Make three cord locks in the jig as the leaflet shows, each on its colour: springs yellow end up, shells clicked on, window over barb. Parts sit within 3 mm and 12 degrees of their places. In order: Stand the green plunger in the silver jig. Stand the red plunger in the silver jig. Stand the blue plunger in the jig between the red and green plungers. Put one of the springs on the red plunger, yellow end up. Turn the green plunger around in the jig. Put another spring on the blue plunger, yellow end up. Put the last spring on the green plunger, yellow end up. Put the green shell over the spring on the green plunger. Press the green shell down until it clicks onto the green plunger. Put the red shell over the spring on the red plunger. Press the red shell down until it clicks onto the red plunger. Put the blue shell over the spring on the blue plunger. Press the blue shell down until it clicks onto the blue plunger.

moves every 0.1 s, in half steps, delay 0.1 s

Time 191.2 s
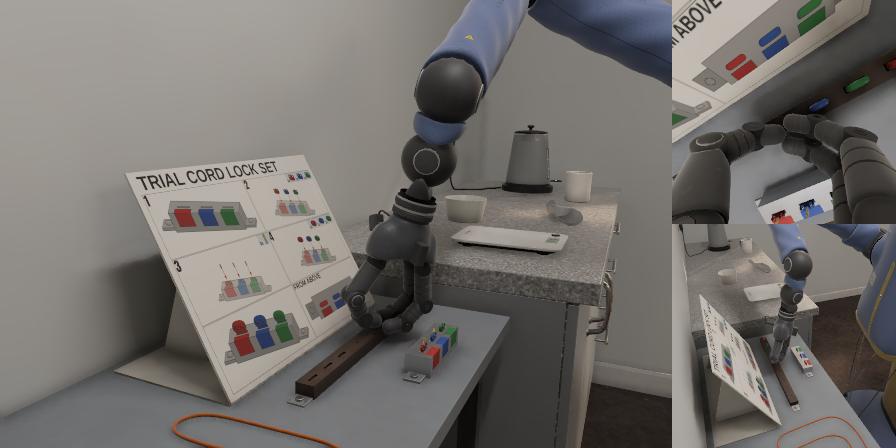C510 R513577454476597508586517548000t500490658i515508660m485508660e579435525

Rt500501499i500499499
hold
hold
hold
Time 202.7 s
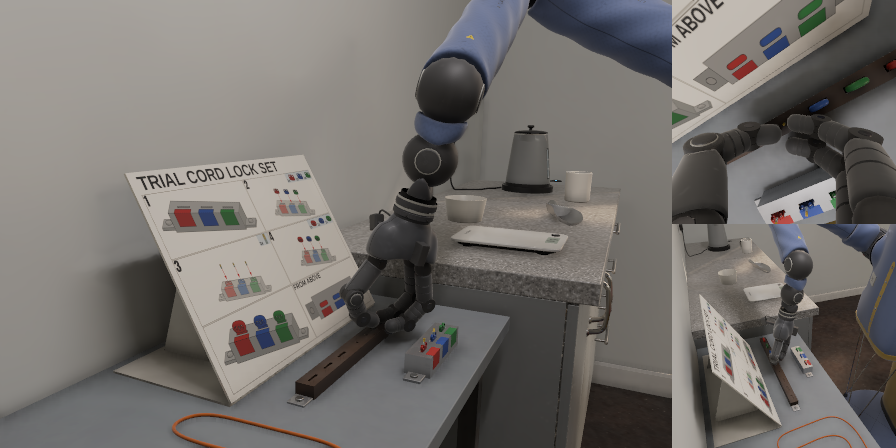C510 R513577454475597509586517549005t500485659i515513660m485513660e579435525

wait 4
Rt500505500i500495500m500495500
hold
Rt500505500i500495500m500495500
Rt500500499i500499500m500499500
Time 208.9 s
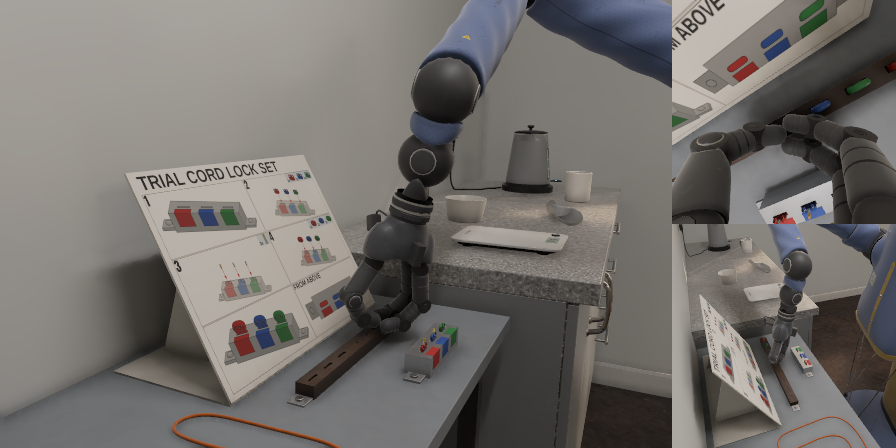C510 R512577454477597509586516548000t500491658i515508659m485508659e578435524

Rt500496501i500503501m500503501
Rt500495501i500505501m500505501
Rt500495501
hold
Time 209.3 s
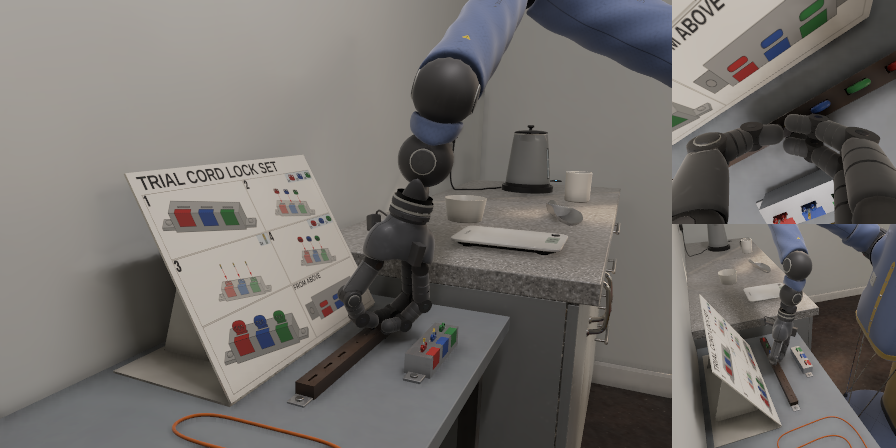C510 R512577454477597509586516548001t500487659i515511660m485511660e578435524

Rt500499500
R502498497501498503500
R505496496
R505496496501498503500
hold
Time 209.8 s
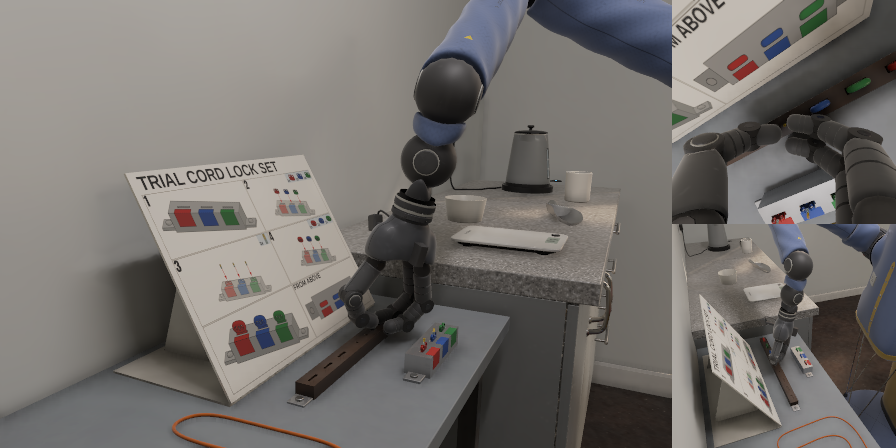C510 R513577454475597509586517549004t500486659i515513660m485513660e578435525

R499500497
hold
hold
hold
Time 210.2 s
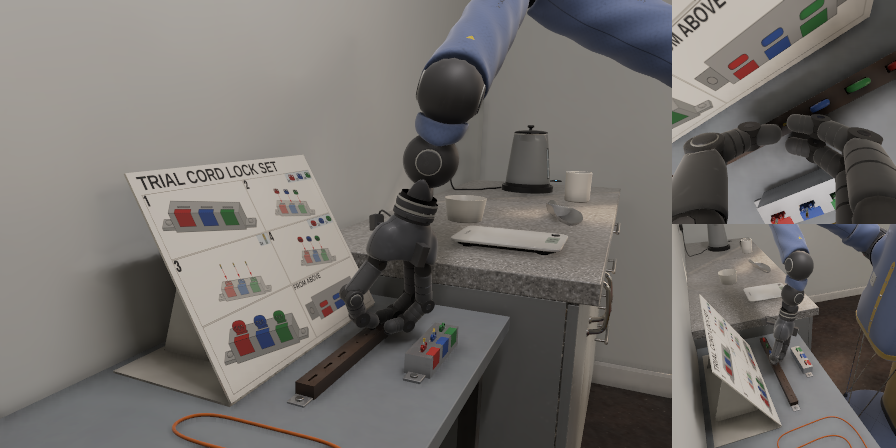C510 R513577454475596509585518549004t500486659i515513660m485513660e578435525

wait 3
Rt500505500i500495500m500495500
hold
Rt500505500i500495500m500495500
Rt500501499i500499499m500499499
Rt500501499i500498499m500498499
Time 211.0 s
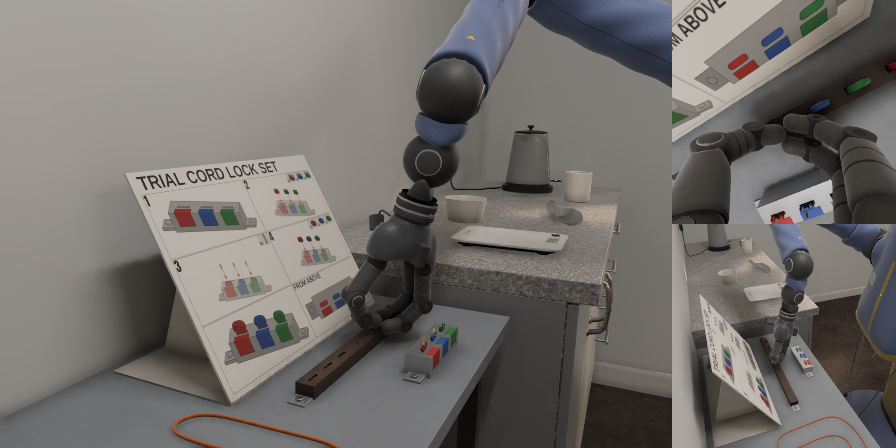C510 R513577454475596509585518549000t500491659i515508660m485508660e578435525

Rt500501499
hold
hold
Rt500498500i500503500m500503500
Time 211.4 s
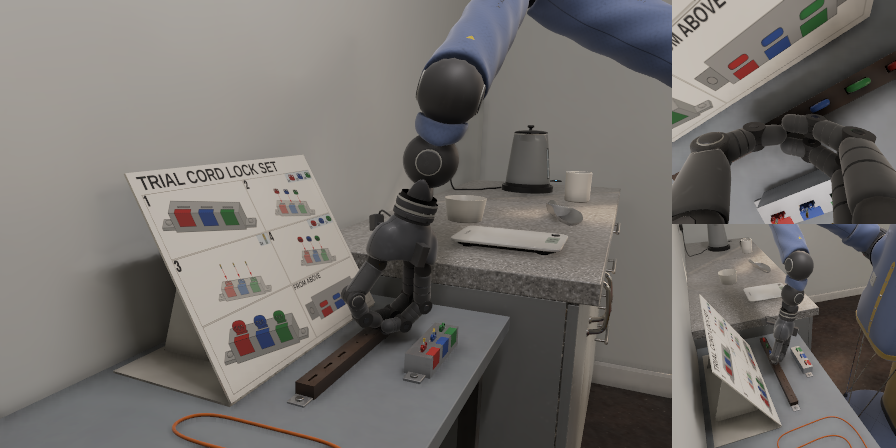C510 R513577454475596509585518549000t500491658i515507660m485507659e578435525

Rt500495501i500505501m500505501
Rt500495501i500506501m500506501
hold
Rt500498500i500502500m500502500
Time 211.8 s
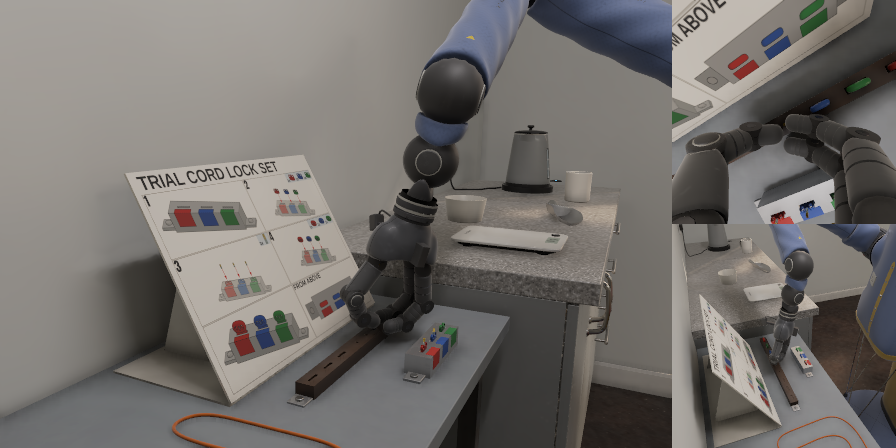C510 R513577454475596509585518549002t500487659i515512660m485511660e578435525

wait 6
Rt500505500i500495500m500495500
hold
Rt500505500i500495500m500495500
Rt500501499i500499499m500499499
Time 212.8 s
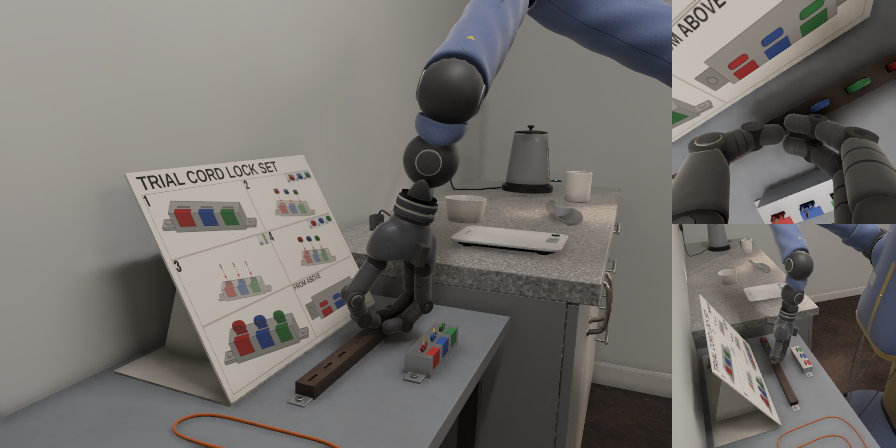C510 R513577454475596509585518549000t500490659i515509660m485509660e578435525

Rt500501499i500498499m500499499
Rt500501499m500499499
hold
hold
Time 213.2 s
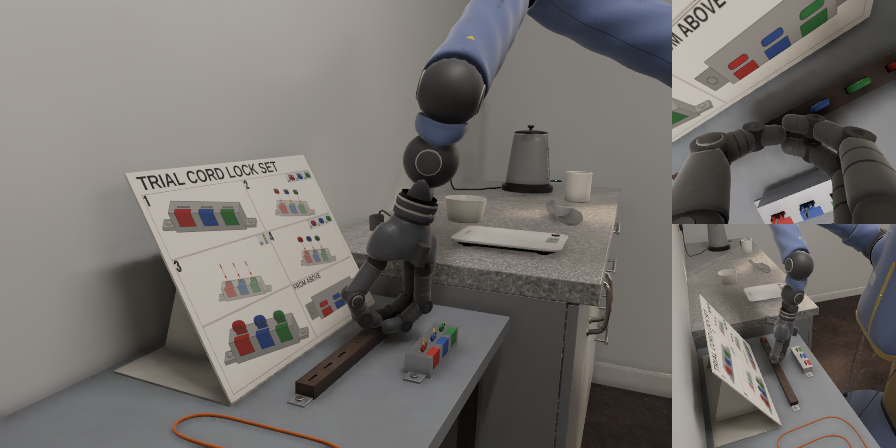C510 R513577454475596509585518549000t500491658i515507659m485507659e578435525

Rt500498500i500503500m500502500
Rt500495501i500505501m500505501
Rt500495501i500506501m500506501
hold
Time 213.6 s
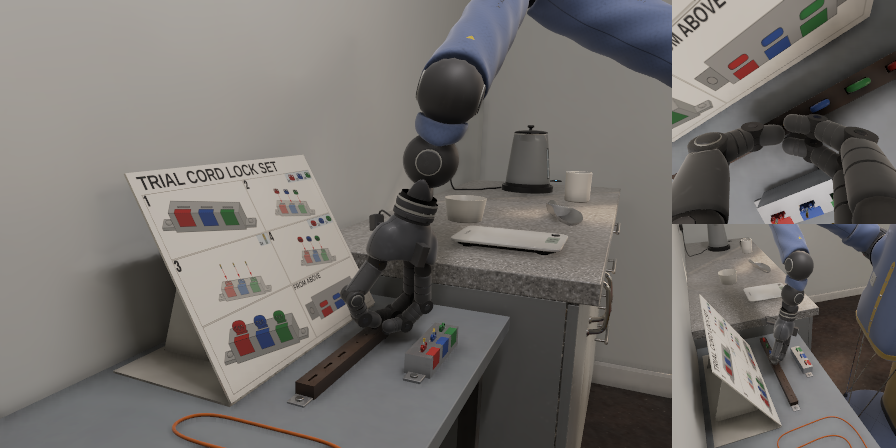C510 R513577454475596509585518549000t500488658i515510660m485510660e578435525

Ri500502500m500502500
R501498498
R501498498498502499500
hold
R500498500
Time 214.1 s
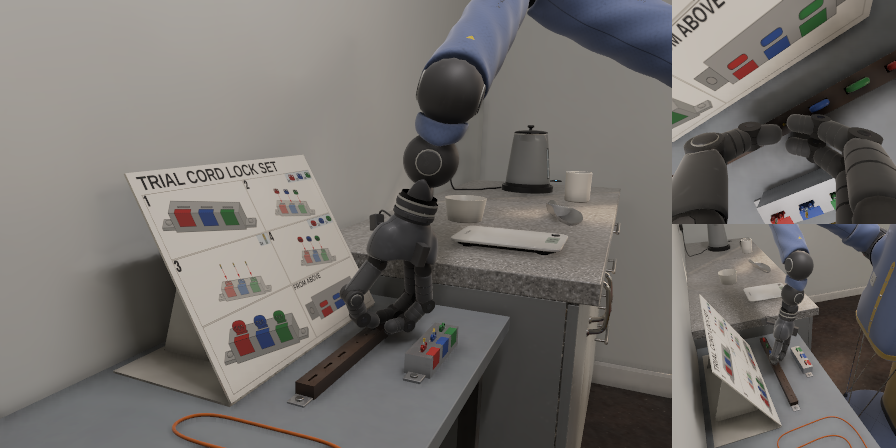C510 R513577454475596509585518549004t500486658i515513660m485513660e579435525

hold
R501498498501500498500
hold
R499498497500500500500
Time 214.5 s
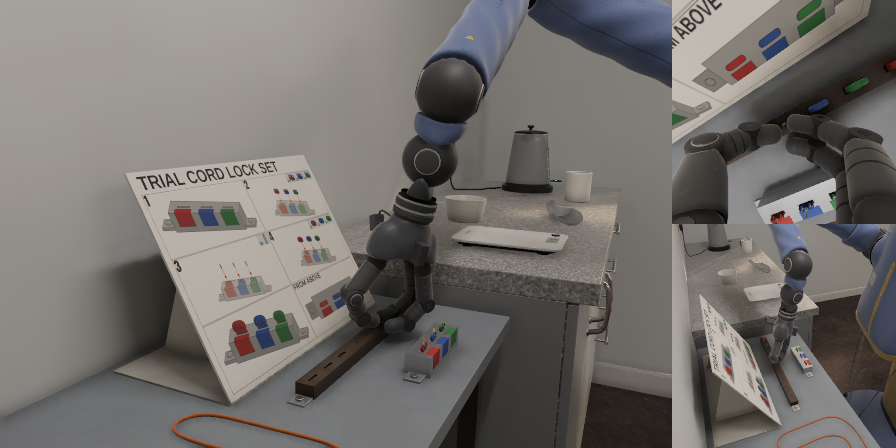C510 R513577454476597509586517548004t500486658i515513660m485513660e579435525

hold
hold
Rt500504500i500496500m500496500
Rt500505500i500495500m500495500
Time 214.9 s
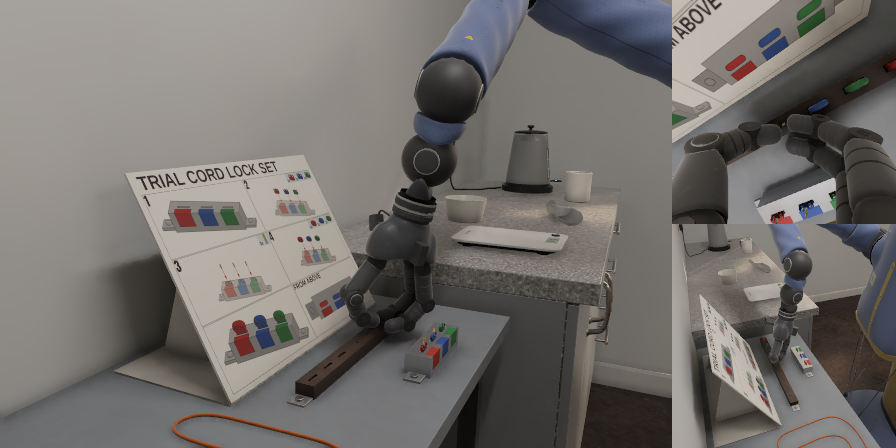C510 R513577454476597508586517548004t500486659i515513660m485513660e579435526

Rt500505500i500495500m500495500
Rt500501499i500499499m500499499
Rt500501499i500499499m500499499
Rt500501499i500499499m500499499
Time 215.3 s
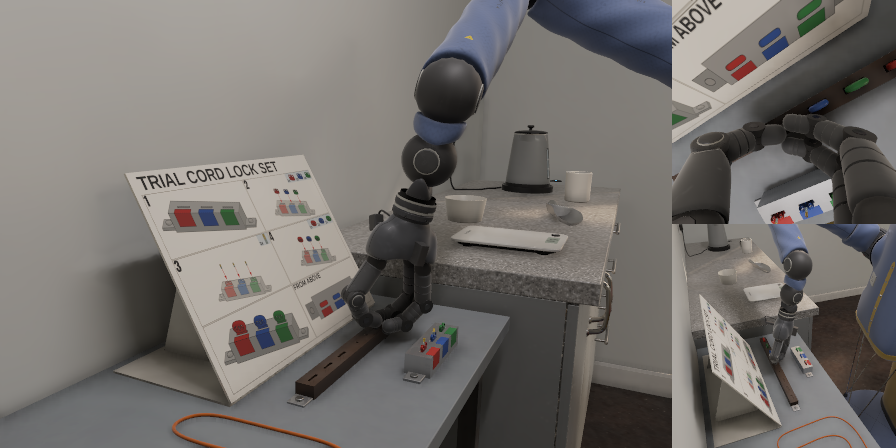C510 R513577454476597509586517548000t500491658i515508660m485508660e579435525

hold
hold
hold
hold
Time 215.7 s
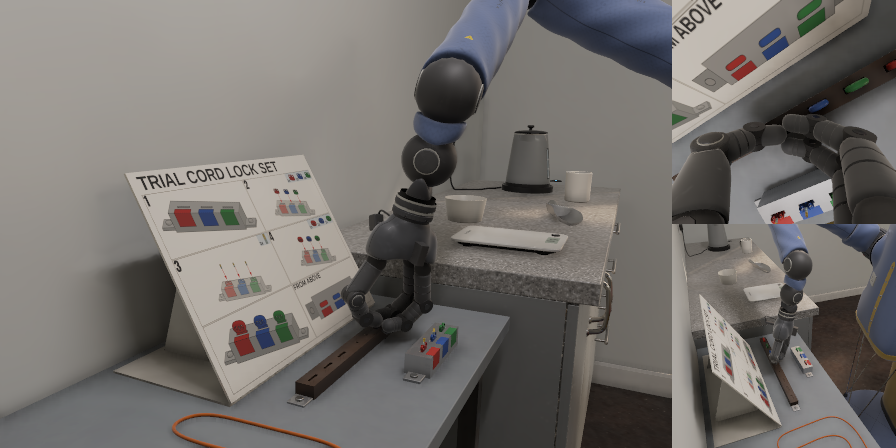C510 R513577454476597509586517548000t500491658i515507659m485508659e579435525

hold
hold
hold
hold
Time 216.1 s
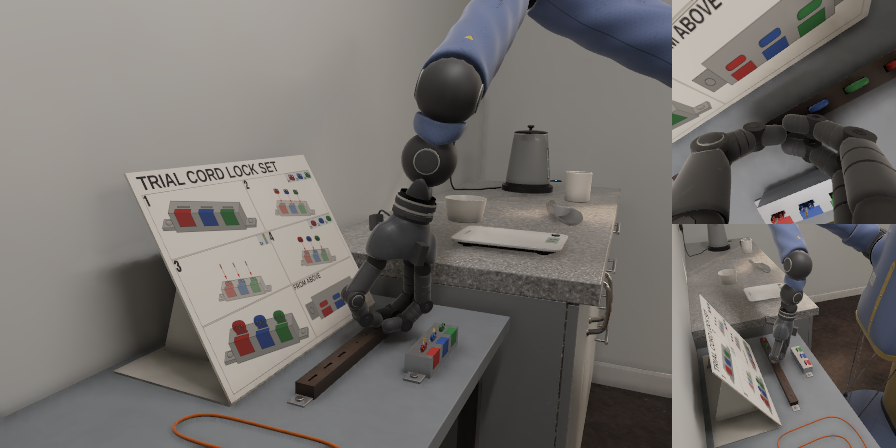C510 R513577454476597509586517548000t500491658i515507659m485508659e579435525

hold
Rt500499500
Rt500497501i500503501m500503501
Rt500495501i500505501m500505501
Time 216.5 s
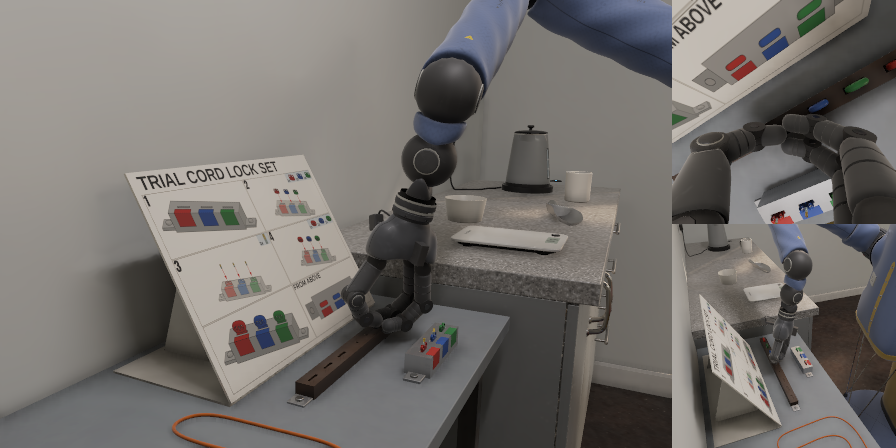C510 R513577454476597509586517548000t500491658i515507659m485508659e579435525

Rt500495501i500505501m500505501
hold
hold
hold
R500498496503498499500
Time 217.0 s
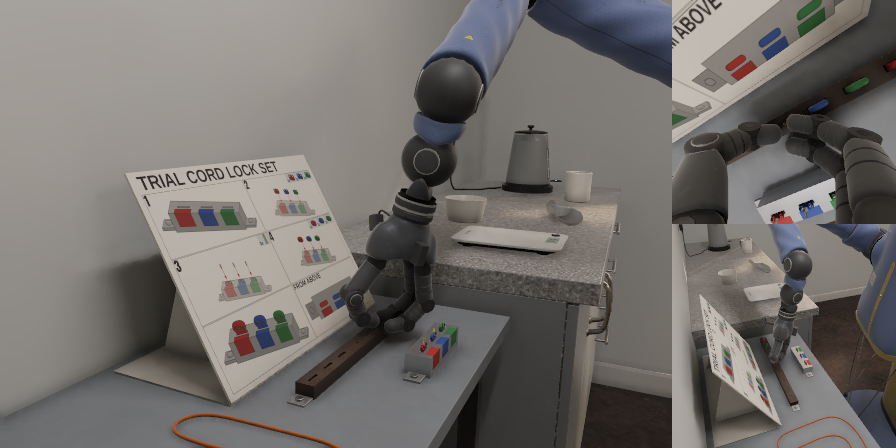C510 R513577454476597509586517548004t500486659i515512660m485513660e579435525

hold
hold
hold
hold
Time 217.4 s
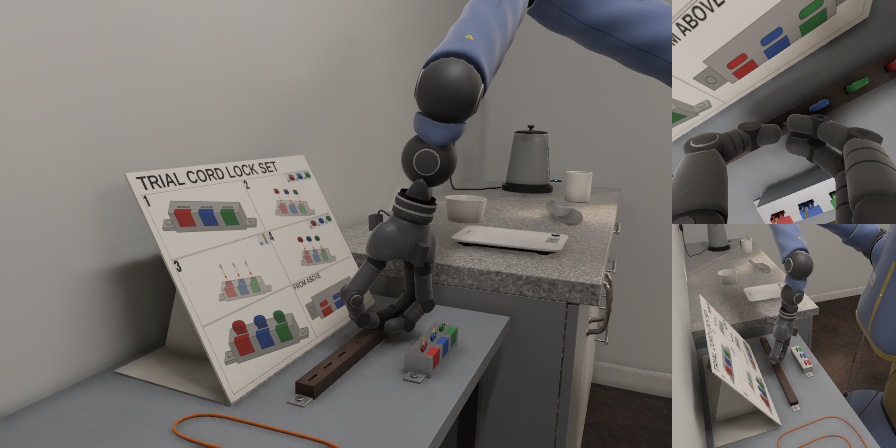C510 R513577454476597509585516549005t500486659i515512660m485513660e578435524

R499500497
hold
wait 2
R502498497
R504498493
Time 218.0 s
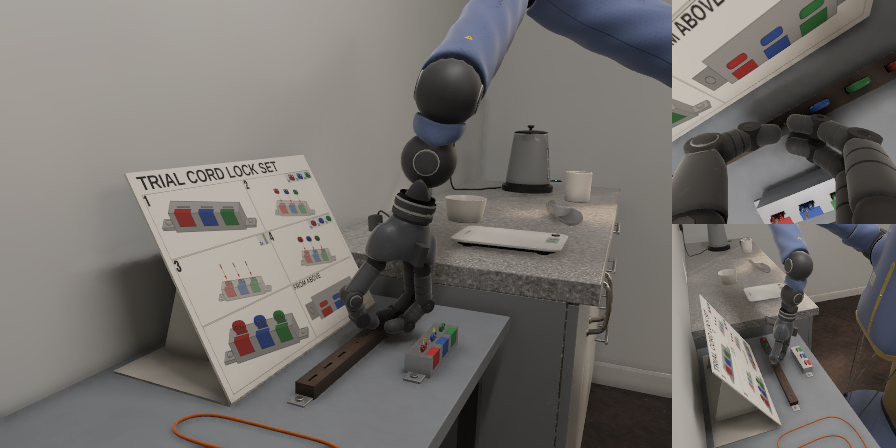C510 R513577454476597509585516549005t500486659i515512660m485513660e578435524

hold
hold
hold
Rt500505500i500495500m500495500
Rt500506500
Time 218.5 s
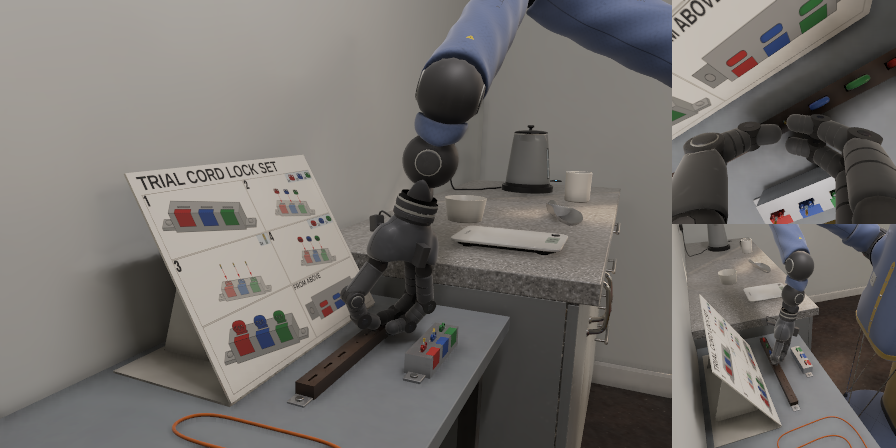C510 R513577453476597509585516549004t500486659i515512660m485513660e578435524

Ri500495500m500495500
Rt500502499i500498499m500498499
Rt500501499i500498499m500498499
Rt500501499
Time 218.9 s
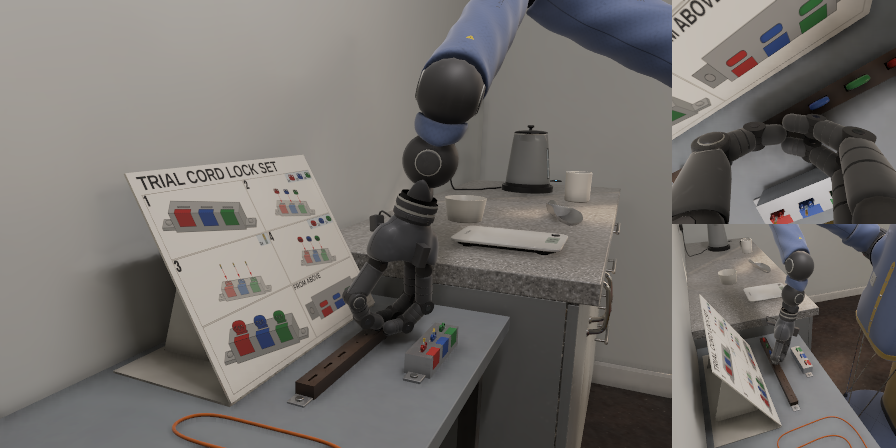C510 R513577453476597509585516549000t500491658i515507660m485508660e578435524

hold
hold
hold
hold
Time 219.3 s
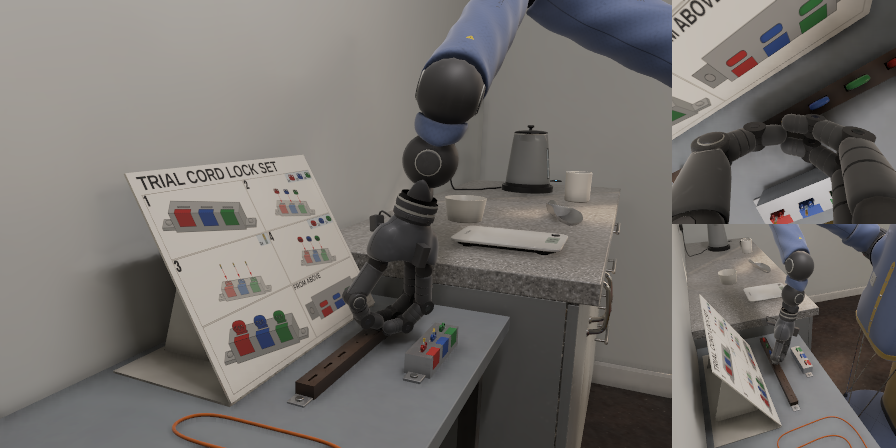C510 R513577453476597509585516549000t500491658i515507660m485507660e578435524

Rt500499500i500501500m500501500
Rt500496500i500504500m500504500
Rt500494500i500506500m500506500
hold
hold
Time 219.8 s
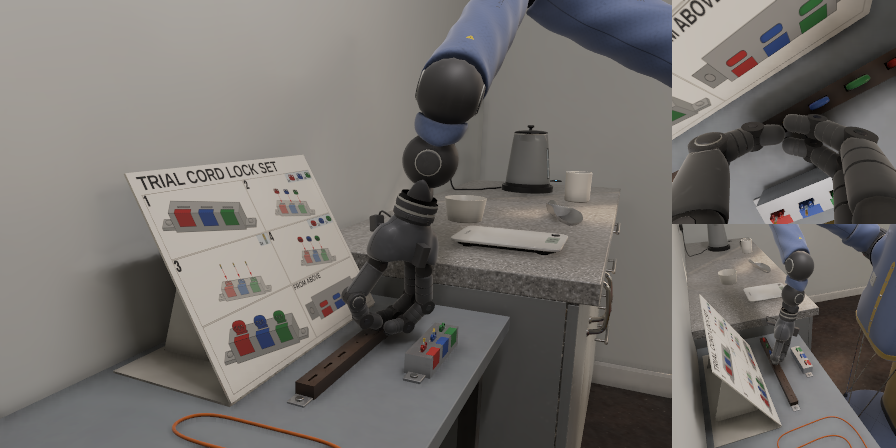C510 R513577453476597509585516549000t500488658i515510660m485510660e578435524

hold
R500496500
R498496503499502502500
hold
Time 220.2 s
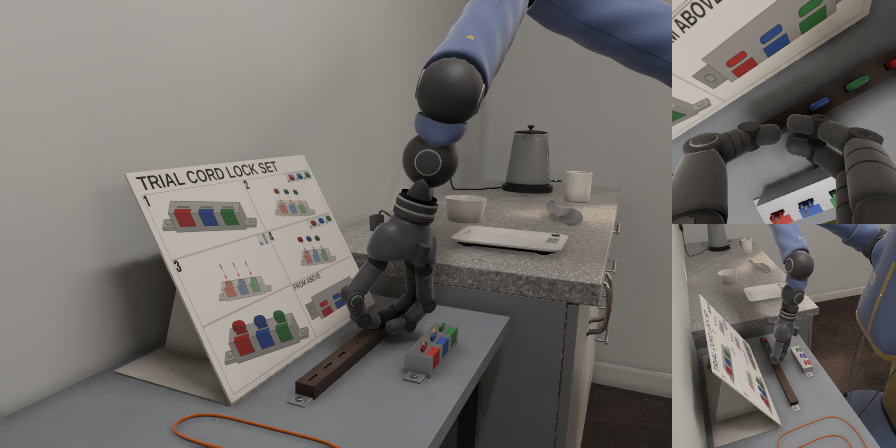C510 R513577453476597509585517549005t500485658i515513660m485513660e578435524

R498498499
hold
R499500497
hold
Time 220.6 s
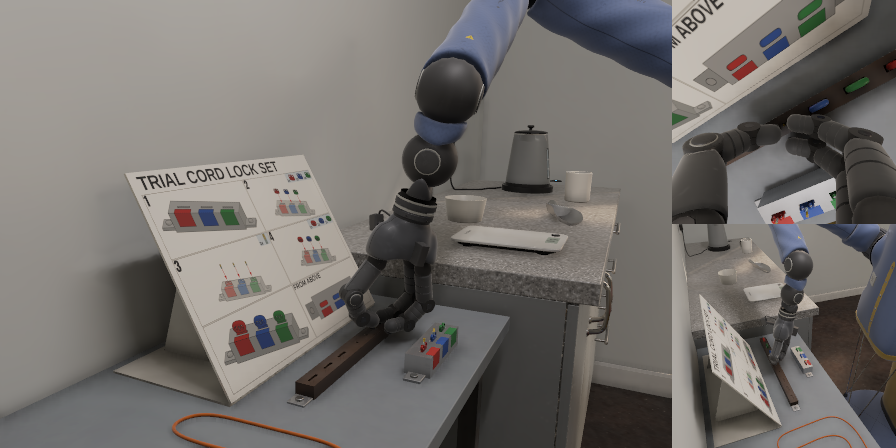C510 R513577454475597509586517549005t500485658i515513660m485513660e578435525

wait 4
Rt500505500i500495500m500495500
hold
Rt500505500i500495500
Rt500500499i500499500m500499500
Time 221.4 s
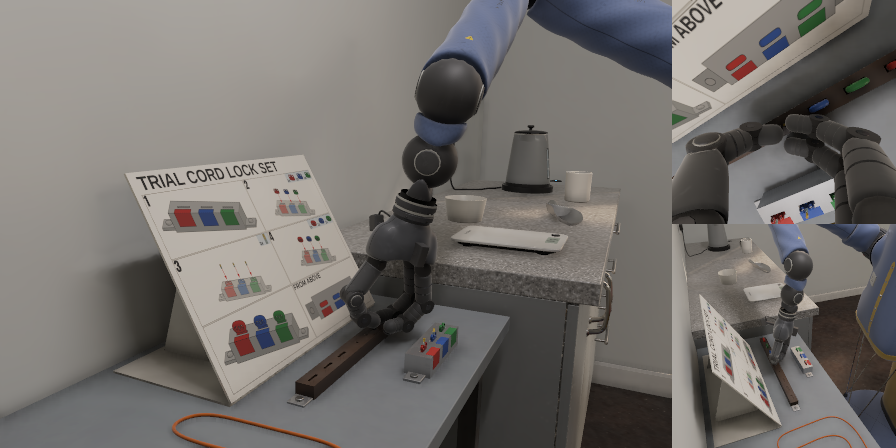C510 R513577454475597509586517549000t500489658i515510660m485510660e578435525

Rt500501499i500499499m500499499
hold
Rt500501500m500499500
hold
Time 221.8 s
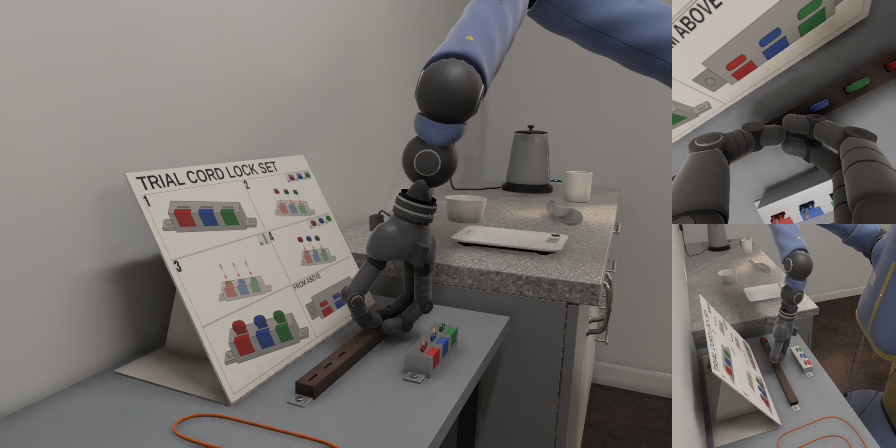C510 R513577454475597509586517549000t500490657i515508659m485508659e578435525

hold
hold
hold
Rt500498501i500502501m500503500
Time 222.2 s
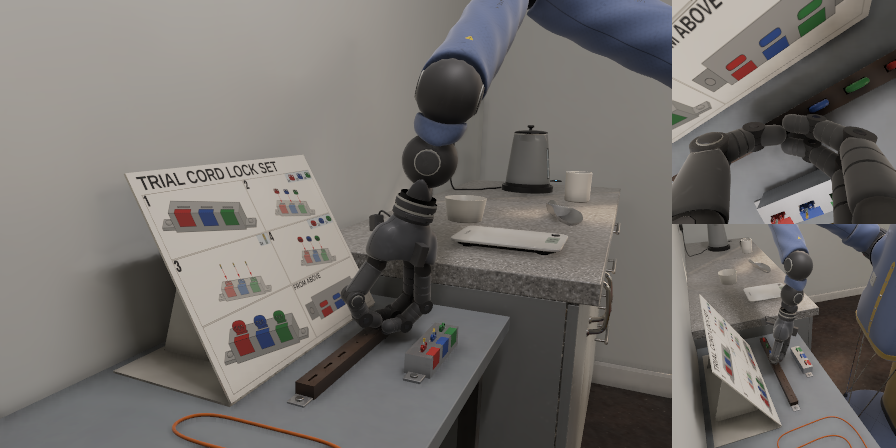C510 R513577454475597509586517549000t500491657i515507659m485507660e578435525

Rt500496501i500505501m500505500
Rt500495501i500505501
hold
Ri500502500
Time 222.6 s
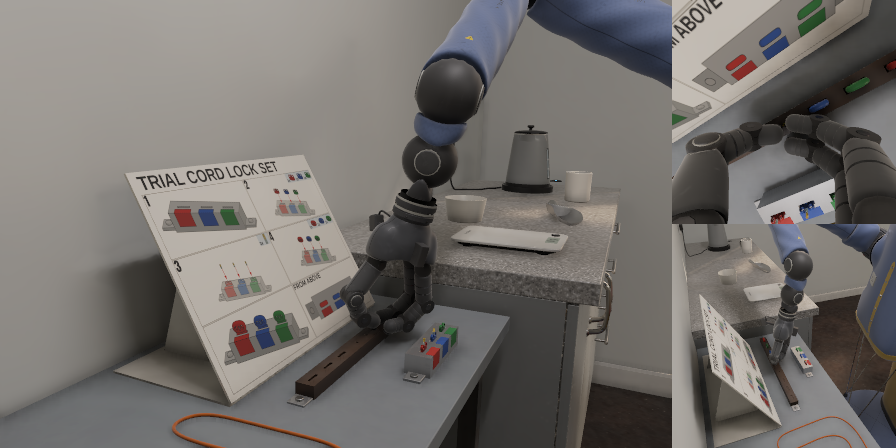C510 R513577454475597509586517549002t500487658i515512660m485512660e578435525

R500498496
R499496495501498498500
hold
R499498497
hold
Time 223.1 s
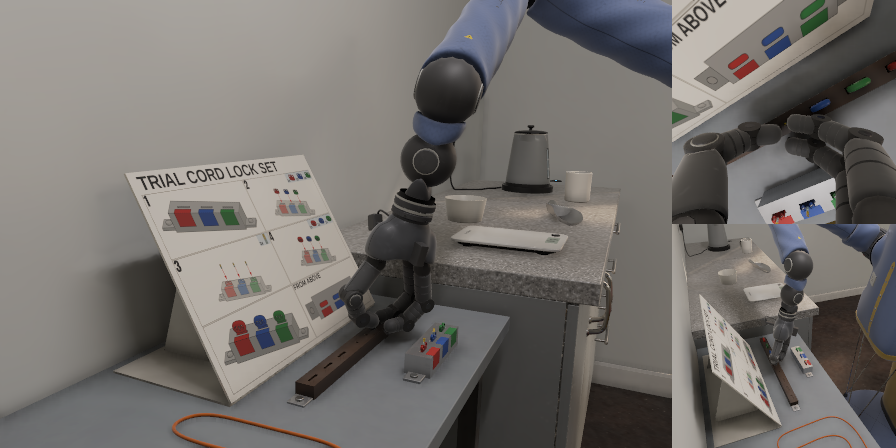C510 R513577453476597509585517549004t500486658i515513660m485512660e578435525

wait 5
Rt500505500i500495500m500496500
hold
Rt500505500i500495500m500496500
Rt500500499i500499500m500499500
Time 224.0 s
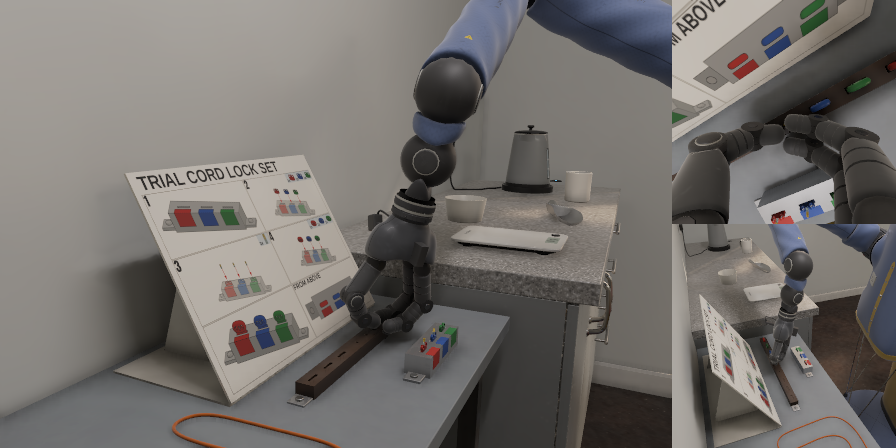C510 R513577453476597509585517549000t500490658i515509660m485509660e578435525

Rt500501499i500499499m500499500
hold
hold
hold
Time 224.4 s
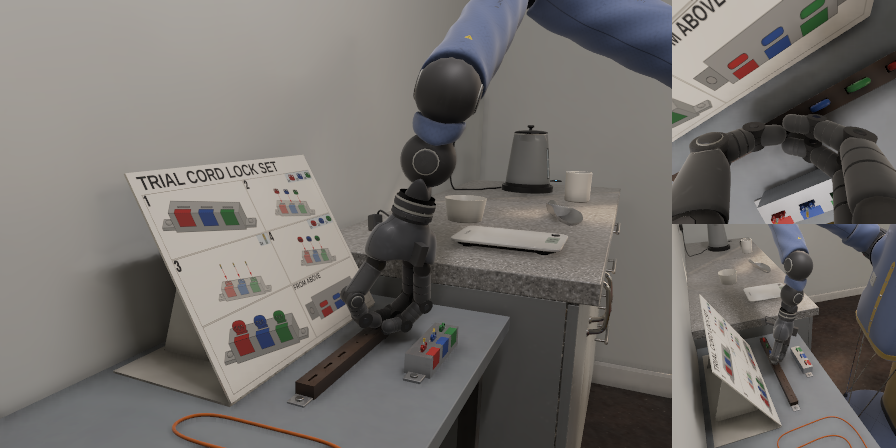C510 R513577453476597509585517549000t500491658i515508659m485508660e578435525

Rt500498500i500502500m500502500
Rt500495501i500504501m500504500
Rt500495501i500505501m500505500
hold
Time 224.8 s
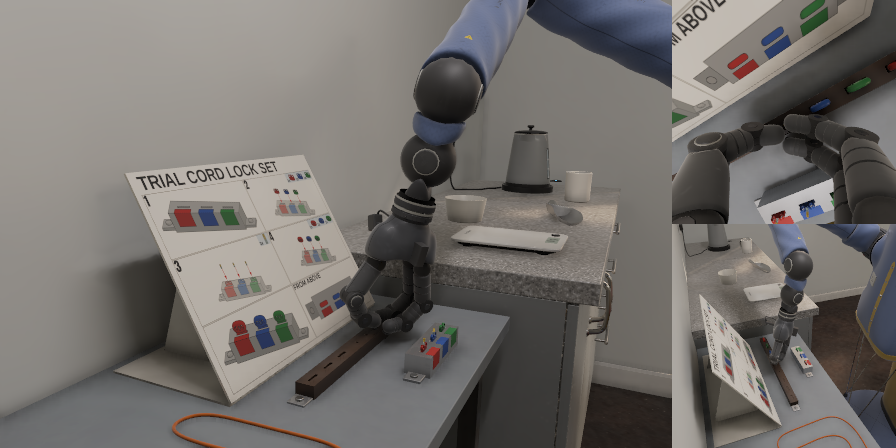C510 R513577453476597509585517549000t500488658i515510660m485510660e578435525

hold
Rt500499500
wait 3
Rt500505500i500495500m500495500
hold
Rt500505500i500495500
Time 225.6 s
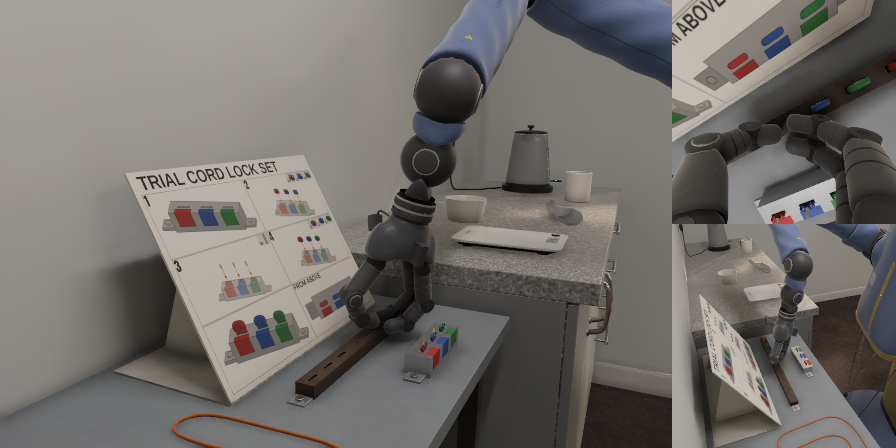C510 R513577453476597509585517549001t500488658i515511660m485511660e578435525

Rt500500499i500499499m500499500
Rt500501499i500498499m500499500
hold
hold
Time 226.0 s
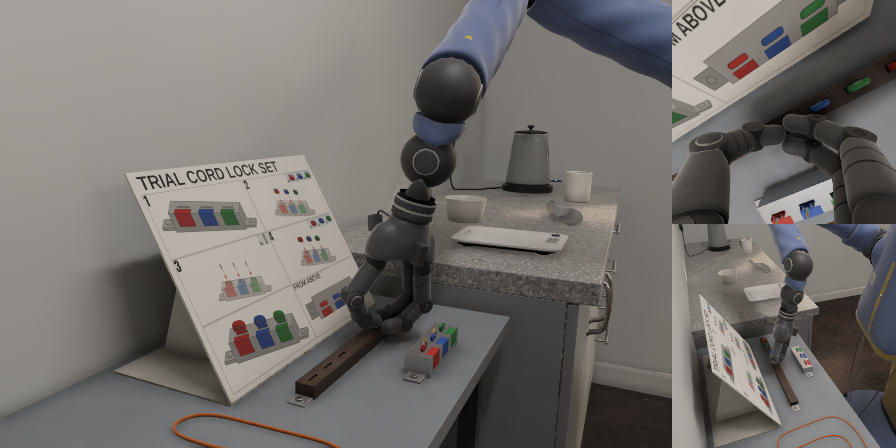C510 R513577453476597509585517549000t500490658i515508660m485508660e578435525

hold
hold
hold
Rt500498500i500503500m500502500
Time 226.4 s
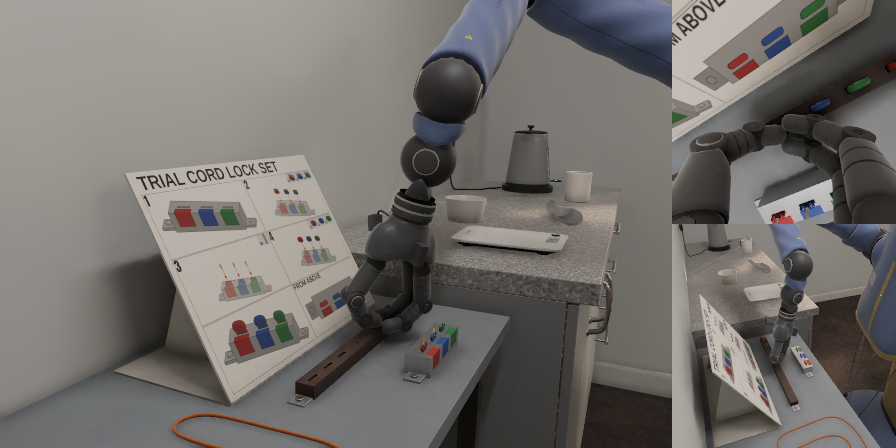C510 R513577453476597509585517549000t500491658i515507659m485508660e578435525

Rt500495501i500505501m500504500
Rt500495501i500506500m500505500
Ri500504501
Ri500502500
